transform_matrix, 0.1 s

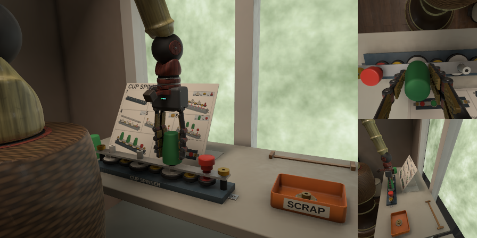R 342 -233 99, 0 0 -100, 22 97 0, 53. Camera -302 -488 338, 92 33 -21, 33 -94 -4
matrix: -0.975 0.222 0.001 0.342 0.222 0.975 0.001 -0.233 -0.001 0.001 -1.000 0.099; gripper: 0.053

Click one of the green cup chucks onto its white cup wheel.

matrix: -0.975 0.223 0.001 0.340 0.223 0.975 0.002 -0.232 -0.001 0.002 -1.000 0.095; gripper: 0.044
